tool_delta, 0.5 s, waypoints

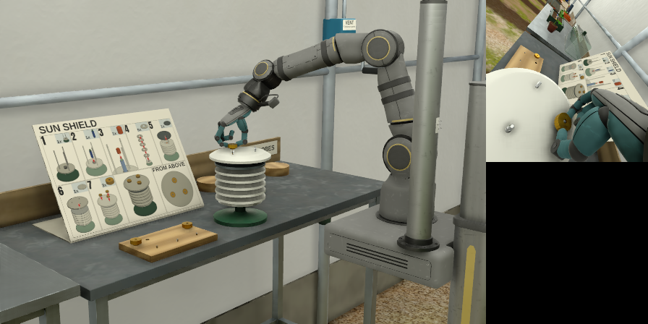R -30 330 1629, 1 100 0, -96 1 -29, 10, tips 14 22 90, 15 55 90, 6 36 59. Base. Camera 1355, 0 22 98, 100 0 0

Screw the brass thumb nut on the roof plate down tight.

R502497500500501606490t501506498i501494498m500500496 B500500500
